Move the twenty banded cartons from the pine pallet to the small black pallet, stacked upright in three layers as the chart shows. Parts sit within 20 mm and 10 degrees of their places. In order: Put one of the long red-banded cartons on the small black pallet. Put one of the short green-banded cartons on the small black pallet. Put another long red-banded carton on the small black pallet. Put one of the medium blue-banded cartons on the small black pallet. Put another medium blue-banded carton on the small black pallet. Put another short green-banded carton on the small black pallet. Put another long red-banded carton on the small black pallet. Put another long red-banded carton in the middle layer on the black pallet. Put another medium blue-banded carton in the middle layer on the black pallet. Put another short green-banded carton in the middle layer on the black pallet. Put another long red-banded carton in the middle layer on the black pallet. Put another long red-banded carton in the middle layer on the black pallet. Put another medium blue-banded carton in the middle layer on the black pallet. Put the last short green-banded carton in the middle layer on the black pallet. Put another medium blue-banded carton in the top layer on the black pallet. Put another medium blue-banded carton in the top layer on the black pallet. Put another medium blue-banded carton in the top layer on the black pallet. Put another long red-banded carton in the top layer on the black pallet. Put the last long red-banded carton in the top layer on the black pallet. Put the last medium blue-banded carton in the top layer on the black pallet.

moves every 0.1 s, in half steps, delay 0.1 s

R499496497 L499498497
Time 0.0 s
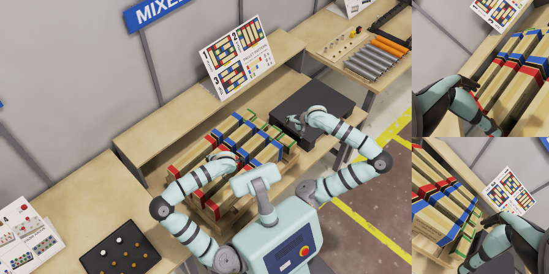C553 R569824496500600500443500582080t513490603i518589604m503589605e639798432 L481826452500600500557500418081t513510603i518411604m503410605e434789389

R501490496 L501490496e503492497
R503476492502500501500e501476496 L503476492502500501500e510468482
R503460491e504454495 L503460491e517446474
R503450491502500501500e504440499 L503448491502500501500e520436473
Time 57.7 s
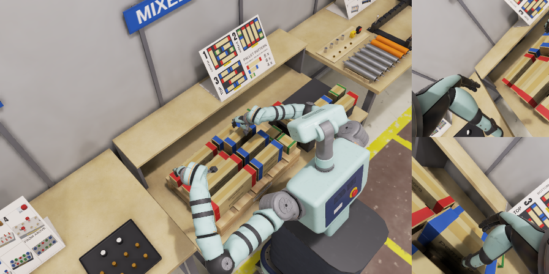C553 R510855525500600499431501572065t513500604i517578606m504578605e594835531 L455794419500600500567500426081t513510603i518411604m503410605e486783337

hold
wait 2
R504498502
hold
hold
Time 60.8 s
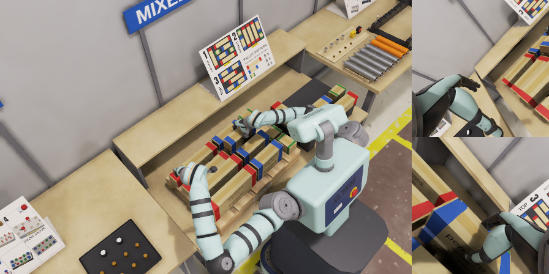C553 R512858527500600500431500572050t513509605i517572606m503572605e597837531 L454794419500600500567500426081t513510603i518411604m503410605e486783337

R548456557
R561474575
R569486581
R573492583
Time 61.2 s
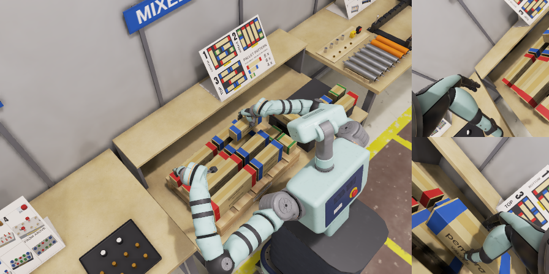C553 R522852539500600500431500572050t514509605i516572606m503572605e610834537 L455794419500600500567500426081t513510603i518411604m503410605e486783337

R574494581501502498500t502542485
R576496577
R579496575500502500500
R580494573
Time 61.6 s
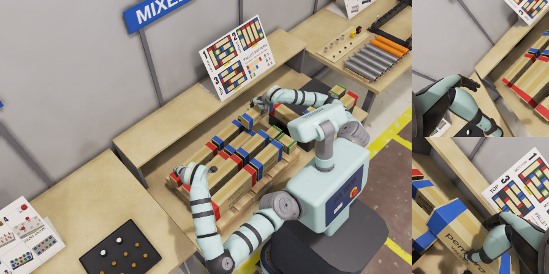C553 R539852557500600500431500573050t513509605i516572606m503572605e628831539 L455794419500600500567500426081t513510603i518411604m503410605e486783337

R581496571501502498500
R583496572e564494491
R585494568502502501500t502542486i501471494
R586496565
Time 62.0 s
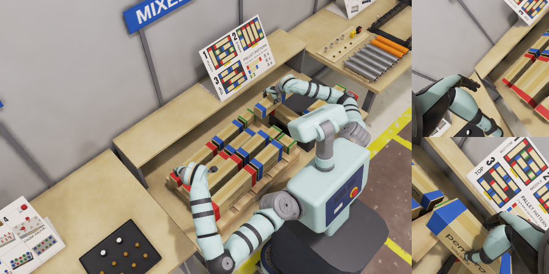C553 R557852573500600500432500573050t513509605i516572606m503572605e644829537 L455794419500600500567500426081t513510603i518411604m503410605e486783337

R587496563500502500500
R588496561
R590496557501502498500
R591496556501504498500e541490484
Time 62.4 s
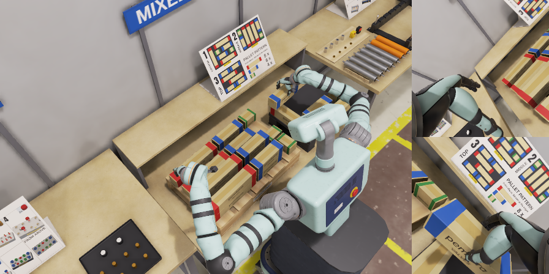C553 R579852588500600500433500574050t511509605i518572606m503573605e657825534 L455794419500600500567500426081t513510603i518411604m503410605e486783337

R592494554e537494485
R593494550
R596494549
R597494548501502498500
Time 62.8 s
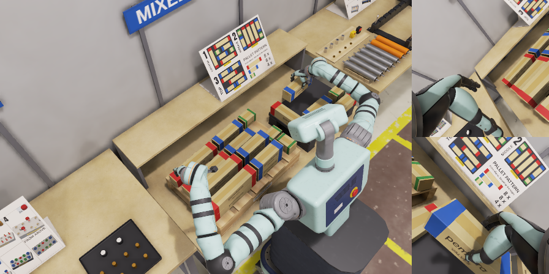C553 R598852598500600500434500575050t511509605i518572606m503573605e665823530 L455794419500600500567500426081t513510603i518411604m503410605e486783337

R597496543
R596500540
R589504537
R579510530501502498500
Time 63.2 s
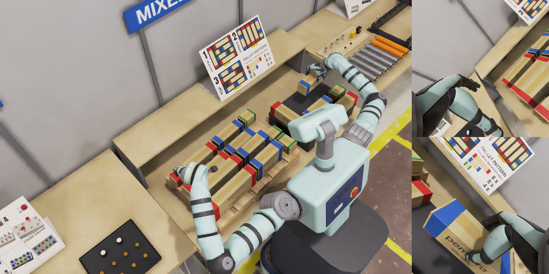C553 R620853608500600500434500575050t511509605i519572606m503573605e669822528 L455794419500600500567500426081t513510603i518411604m503410605e486783337

R554516517t505542486
R530520508
R513512502
hold
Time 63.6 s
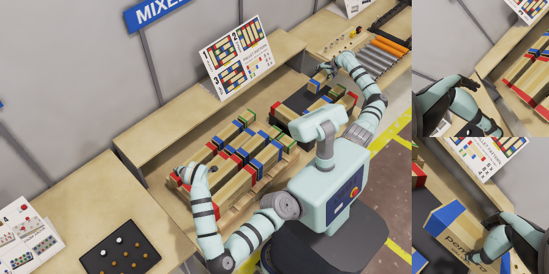C553 R630858612500600500435500576050t511509605i519572606m503573605e669824527 L455794419500600500567500426081t513510603i518411604m503410605e486783337

hold
hold
hold
Rt506542486
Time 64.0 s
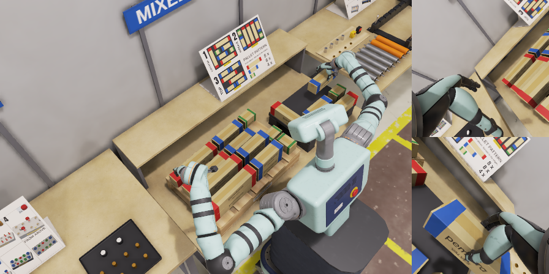C553 R630858612501600500435500576050t511509605i519572606m503573605e669824527 L455794419500600500567500426081t513510603i518411604m503410605e486783337

R497492496
R495492496
hold
hold
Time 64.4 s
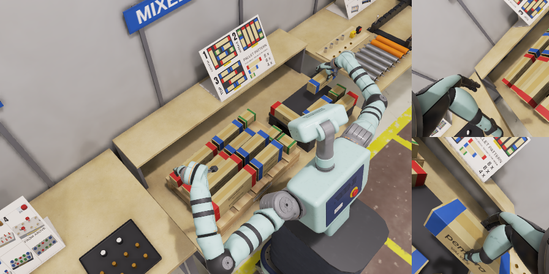C553 R630858612501600500435500576050t513509605i519572606m503572605e669824527 L455794419500600500567500426081t513510603i518411604m503410605e486783337

R502508496499500502500
R504526495
R504546497499500502500
R500560496
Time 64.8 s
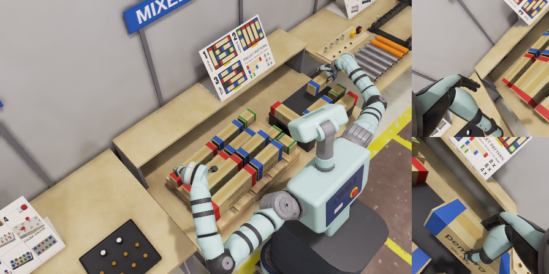C553 R630864612500600499435500576050t513509605i519572606m503572605e668827526 L455794419500600500567500426081t513510603i518411604m503410605e486783337

R499564497
R501562498
R499546497
R500526496
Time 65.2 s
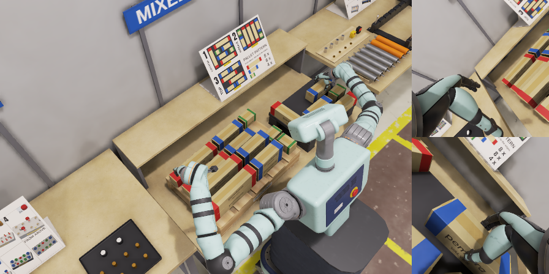C553 R630879612499600499435500576050t513509605i519572606m503572605e666834525 L455794420500600500567500426081t513510603i518411604m503410605e486783337

R502508496
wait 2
R499496497
R499498497t502533492i498478497m501487498
R501496498t501512499i499493500m500495500
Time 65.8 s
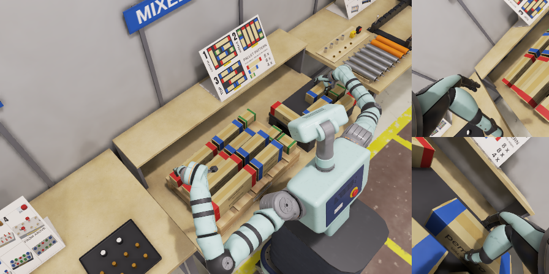C553 R630880611499600499435500576050t513509605i518572606m504572605e665835525 L455794419500600500567500426081t513510603i518411604m503410605e486783337

Rt500499500i500501500m500501500
R501494498t500499500i501501500m500501500
R501492498t500499500i501502500m500502500
R501492498t500499500i500502500m500502500
R501488498t500496499i500505500m500505500
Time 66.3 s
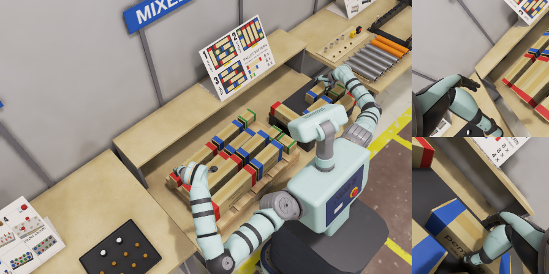C553 R630880612499600499435500576057t513505605i519575606m503575605e665835525 L455794419500600500567500426081t513510603i518411604m503410605e486783337

R501480498t500490499i500509500m500509500
R497470496t500493500i500507500m500506500
R481456489t500497500i499502500m500501500
R460446481t500502500i499497499m500497499e506488501
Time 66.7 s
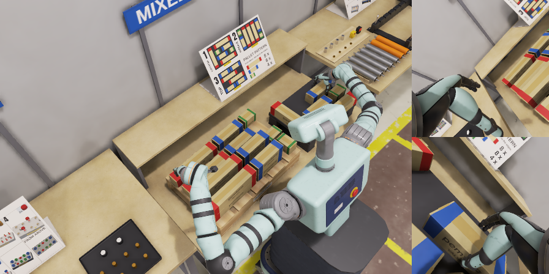C553 R629875611500600499435500576072t513498604i519583606m503582606e667832525 L455794419500600500567500426081t513510603i518411604m503410605e486783337

R435456468500498500500i499496500m500496500
R411472459i500497499
R402484454i500498500
R399492452499498502500
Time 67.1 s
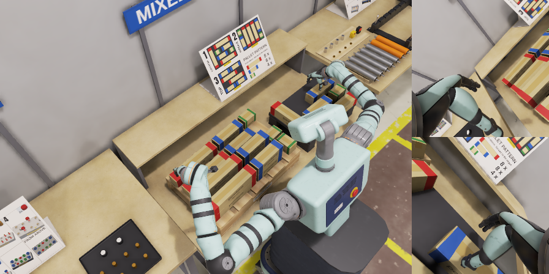C553 R613867605500600500434500575065t513500604i518579605m503578605e666831526 L455794419500600500567500426081t513510603i518411604m503410605e486783337

R399494452
R399494455501498503500
R399494455502496501500e452520516
R400494453e443522517
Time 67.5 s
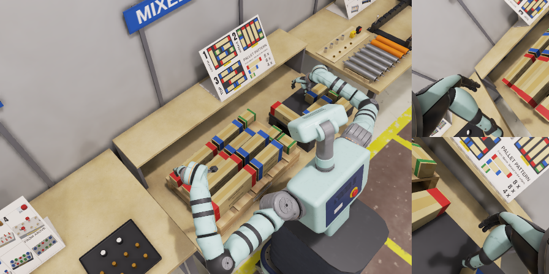C553 R590867595500600500433500575065t513500604i518578605m503578605e658834530 L455794419500600500567500426081t513510603i518411604m503410605e486783337

R400494453
R399494455499498502500
R399494455
R400494453500496500500
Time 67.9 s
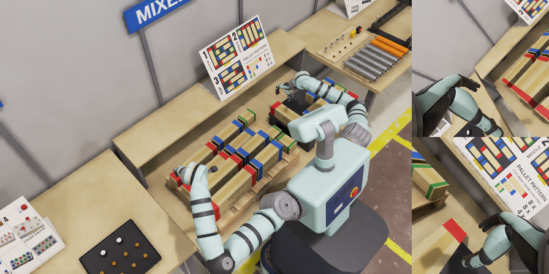C553 R564866585500600500432500574065t513500604i518578605m503578605e644837534 L455794419500600500567500426081t513510603i518411604m503410605e486783337

R400492453
R400494453
R400494453501498503500
R401496456
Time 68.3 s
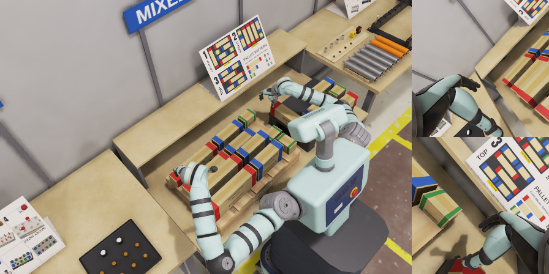C553 R544865576500600500431500572065t513500604i518578605m503578605e626839536 L455794419500600500567500426081t513510603i518411604m503410605e486783337

R408504460
R422510464
R446516474
R471520486
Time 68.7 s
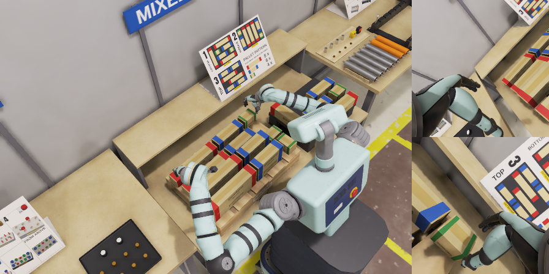C553 R524867568500600500431500572065t513500604i518578605m503578605e610841533 L455794419500600500567500426081t513510603i518411604m503410605e486783337

R490514493
hold
hold
hold
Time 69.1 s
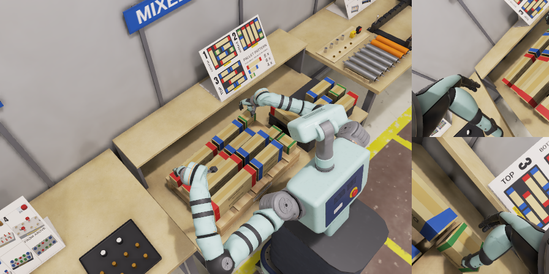C553 R521870567500600501431499572065t513500604i518578605m503578605e609842533 L455794419500600500567500426081t513510603i518411604m503410605e486783337

hold
hold
R505498503
hold
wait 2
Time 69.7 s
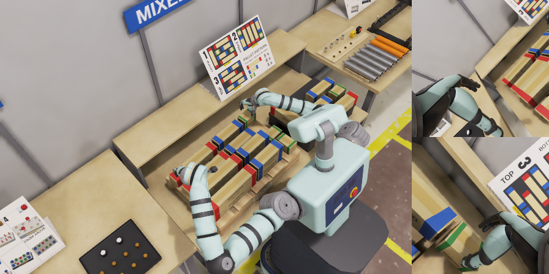C553 R522870568500600500431499572065t513500604i518578605m503578605e609842533 L455794419500600500567500426081t513510603i518411604m503410605e486783337

R503506499t500496500i500505500m500505500
R503516499498500499500t500495500i500506500m500506500
R503528499
R503536499
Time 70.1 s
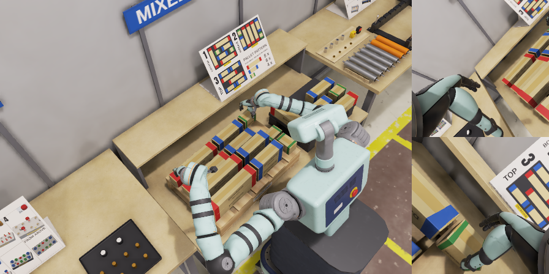C553 R522876567500600500431500572075t513496604i518584605m503583605e609843532 L455794419500600500567500426081t513510603i518411604m503410605e486783337

R503530499
R503520499
R504510497
hold
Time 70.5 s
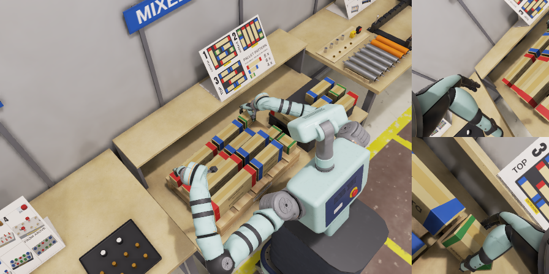C553 R522880567500600500431500572076t513495604i518584605m503584605e610845531 L455794419500600500567500426081t513510603i518411604m503410605e486783337

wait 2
Rt500507500i500495500m500495500
Rt500513500i500489500m500489500
Rt500513500i500489500m500488500
Rt500512500i500489500m500488500
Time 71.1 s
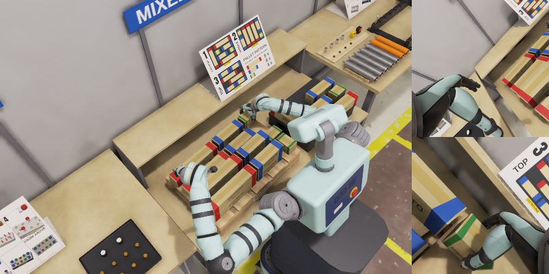C553 R522880567500600500431500572060t513504604i518576606m503577605e610845531 L455794419500600500567500426081t513510603i518411604m503410605e486783337

Rt500502500i500502500m500488500
Rt501517499i500492500m500496499
Rt502534493i500482498m500492498
Rt503547485i499472495m501488497
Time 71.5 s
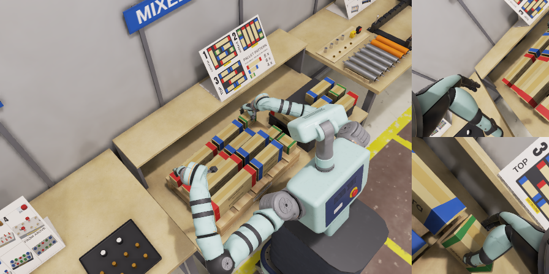C553 R522880567500600500431500572053t513507605i518573606m503572606e610845531 L455794419500600500567500426081t513510603i518411604m503410605e486783337

R502488501t503544486m501485497
R502474501t504543485i499470494m500483496
R506454501m500483496
R513432500
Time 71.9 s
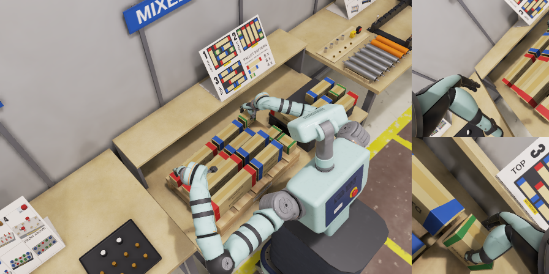C553 R522877567500600500431500572050t513510605i517572606m503573605e610843532 L455794419500600500567500426081t513510603i518411604m503410605e486783337

R533422505
R556428512
R578442518
R592460521501502498500
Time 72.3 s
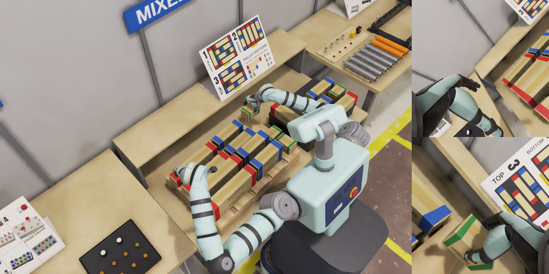C553 R531862569500600500431500572050t513510605i517572606m503573605e619839536 L455794419500600500567500426081t513510603i518411604m503410605e486783337

R598472523
R599480524498502499500
R599484524498504499500
R600486522
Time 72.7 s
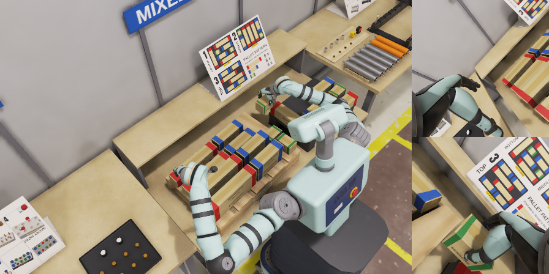C553 R555856575500600500432500573050t513510605i517572606m503573605e638836536 L455794419500600500567500426081t513510603i518411604m503410605e486783337

R600486523500504500500e580488486
R600484523e576486482
R600486523498502499500
R600488523
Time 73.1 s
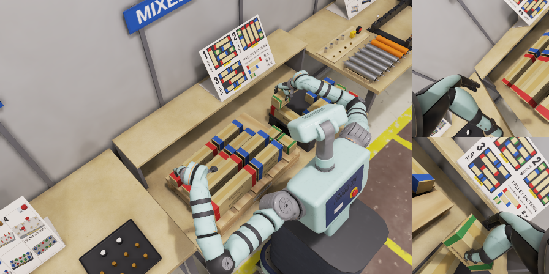C553 R574854579500600501433499575050t513510605i517572606m503573605e657832531 L455794419500600500567500426081t513510603i518411604m503410605e486783337

R594496522501502498500
R584504519t502543485e550498471
R565512514500502500500
R539518508
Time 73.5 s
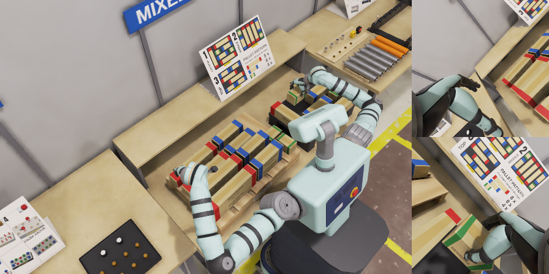C553 R593854583500600501434499575050t513510605i517572606m503573605e669831525 L455794419500600500567500426081t513510603i518411604m503410605e486783337

R518516504
R506506501
hold
hold
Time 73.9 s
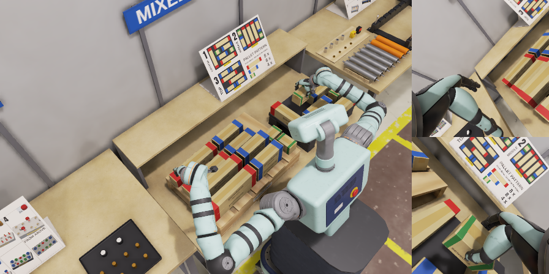C553 R597858584500600500435500576050t512510605i517572606m503573605e670832523 L455794419500600500567500426081t513510603i518411604m503410605e486783337

hold
hold
R500496496
hold
hold
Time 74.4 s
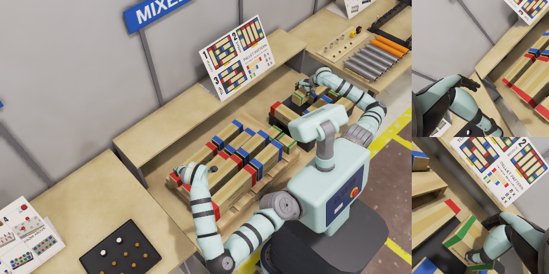C553 R597857583500600500435500576050t512510605i517572606m503573605e670832523 L455794419500600500567500426081t513510603i518411604m503410605e486783337

hold
R501510498497500501500
R501528498496500503500
R501548498t505543485
R501562498
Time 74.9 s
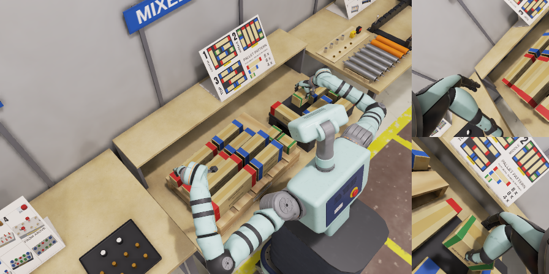C553 R597862583499600499435500576050t512510605i517572606m503573605e669836522 L455794419500600500567500426081t513510603i518411604m503410605e486783337

R501568498
R501564498
R502548496
R502528496e491524491
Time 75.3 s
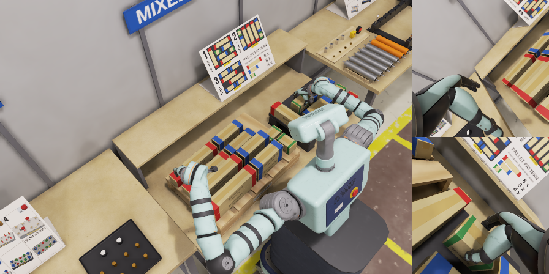C553 R597878583499600499435500576050t513510605i517572606m503573605e668843518 L455794419500600500567500426081t513510603i518411604m503410605e486783337

R501510498
R501500498
hold
hold
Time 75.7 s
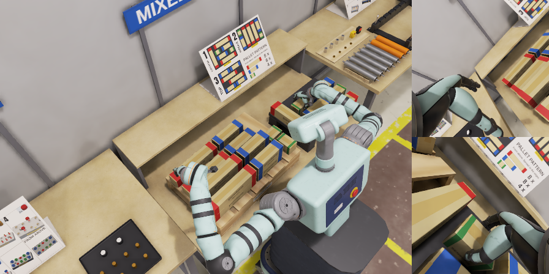C553 R597880583499600499435500576050t513510605i517572606m503573605e667845518 L455794419500600500567500426081t513510603i518411604m503410605e486783337

Rt502523496i500485499m500491499
Rt499500500i500499500m500499500
R503496499t500499500i500501500m500501500
R503494499t500499500i500501500m500502500
R501492498t500499500i500502500m500502500
R500490500t500499500i500502500m500502500
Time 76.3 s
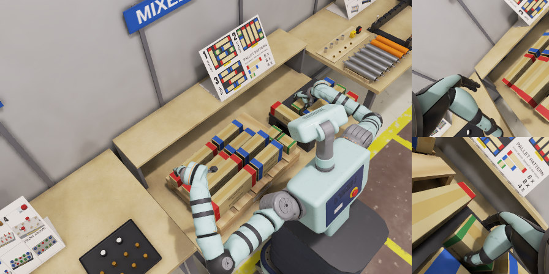C553 R597880583499600499435500576056t512506605i517575606m503575605e667845518 L455794419500600500567500426081t513510603i518411604m503410605e486783337

R500482500t501492499i500509500m500508500
R499470497t501490499m500507500
R495444491t500494500i500505500m501504500
R489420486t500499500i500499500m501499500
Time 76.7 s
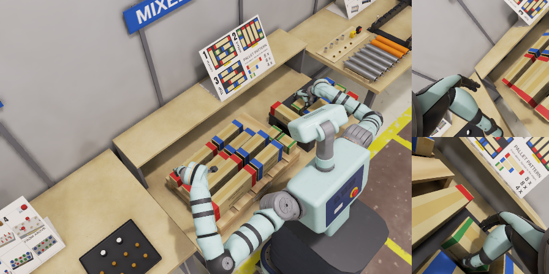C553 R596873583499600499435500576072t513497604i517584606m503582605e668841520 L455794419500600500567500426081t513510603i518411604m503410605e486783337

R477412471t500502501i500496500m500496500
R462416455t500503500i500496500
R449428441i500497500m500498500e481464529
R440438435e473468532
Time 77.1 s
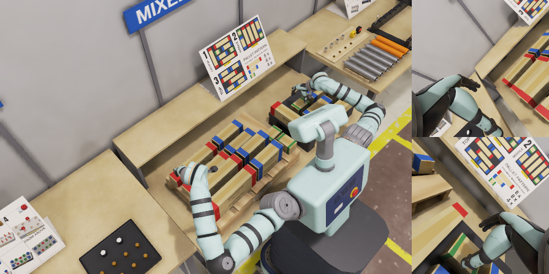C553 R588855574499600499435500576066t513500604i517579606m503578605e668831525 L455794419500600500567500426081t513510603i518411604m503410605e486783337

R438444432e465464534
R437450429e458468535
R435454428e449472535
R433456427e438474536
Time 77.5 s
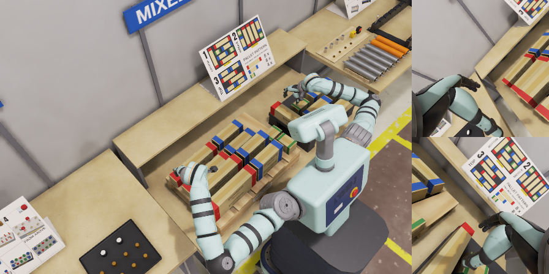C553 R575846561499600499435500576065t513501604i517578606m504578605e659824533 L455794419500600500567500426081t513510603i518411604m503410605e486783337

R431458426e427476535
R432462424499498502500e419480534
R431468424500496500500e412480530
R431472424e404478524
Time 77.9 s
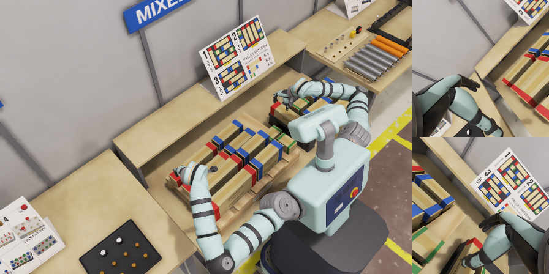C553 R559838545499600500434500575065t513501604i517578606m504578605e642818541 L455794419500600500567500426081t513510603i518411604m503410605e486783337

R431474424e400478518
R431478422e395478511
R431482422499498502500e394478502
R429488423e394478493
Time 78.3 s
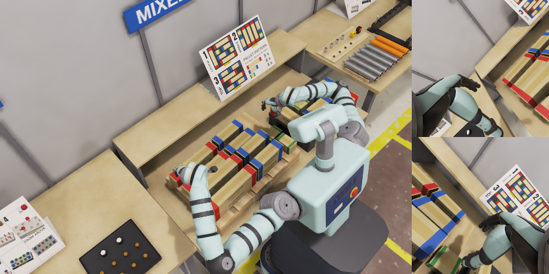C553 R541833526500600500433500575065t513501604i517578606m504578605e619812544 L455794419500600500567500426081t513510603i518411604m503410605e486783337

R430492421499498502500e396480485
R431496422e398484477
R431502422500498500500e403488470
R431506422e404494460
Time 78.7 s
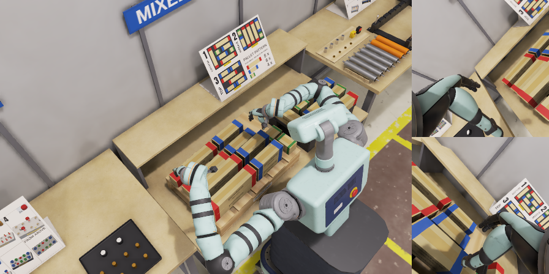C553 R526833512500600500433500574065t513501604i517578606m504578605e595807539 L455794419500600500567500426081t513510603i518411604m503410605e486783337

R431510424499498502500
R431516424
R432520424499498502500e422516442
R434522425e427524435
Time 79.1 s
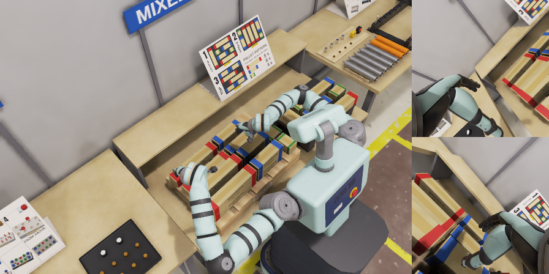C553 R510836495501600501432500573065t513501604i517578606m504578605e575806528 L455794419500600500567500426081t513510603i518411604m503410605e486783337

R434526425e433528432
R434530425498498504500
R433534427
R436536431499498502500
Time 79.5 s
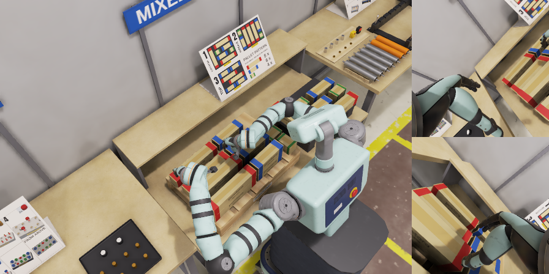C553 R494843479501600500431500573065t513501604i517578606m504578605e561811511 L455794419500600500567500426081t513510603i518411604m503410605e486783337

R446538438
R456540449
R471536468e484514459
R486530484e494500481
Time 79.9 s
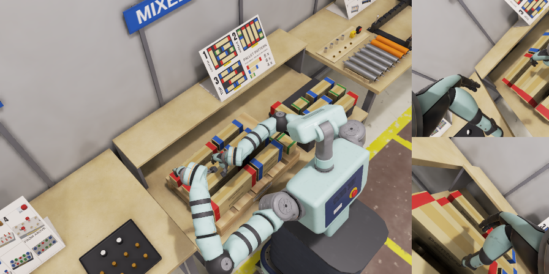C553 R481853465501600501431500572065t513501604i517578606m504578605e554814498 L455794419500600500567500426081t513510603i518411604m503410605e486783338

R495516496e498496495
hold
hold
hold
